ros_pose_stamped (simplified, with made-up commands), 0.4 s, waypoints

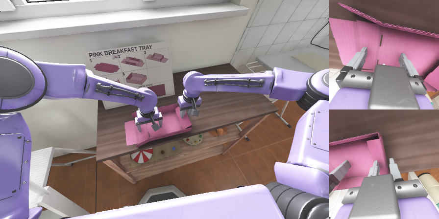R 472 -168 53, 1 1 -100, 12 -99 -1, 31. L 450 18 14, 0 0 -100, 12 -99 0, 94. Base. Camera 119 -6 575, 60 -9 -79, -14 -99 0
right_pose: {position: {x: 0.4723, y: -0.1683, z: 0.0526}, orientation: {x: -0.998, y: -0.060, z: -0.005, w: 0.007}}
right_gripper: {position: 0.0313}
left_pose: {position: {x: 0.4497, y: 0.0183, z: 0.0138}, orientation: {x: 0.998, y: 0.062, z: 0.002, w: 0.001}}
left_gripper: {position: 0.0936}
base: {forward: 0.0000, left: 0.0000, turn_left: 0.000}

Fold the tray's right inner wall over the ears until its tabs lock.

right_pose: {position: {x: 0.4769, y: -0.1883, z: 0.0418}, orientation: {x: -0.998, y: -0.063, z: -0.001, w: -0.008}}
right_gripper: {position: 0.0280}
left_pose: {position: {x: 0.4497, y: 0.0196, z: -0.0032}, orientation: {x: 0.998, y: 0.064, z: 0.000, w: 0.000}}
left_gripper: {position: 0.0940}
base: {forward: 0.0000, left: 0.0000, turn_left: -0.001}
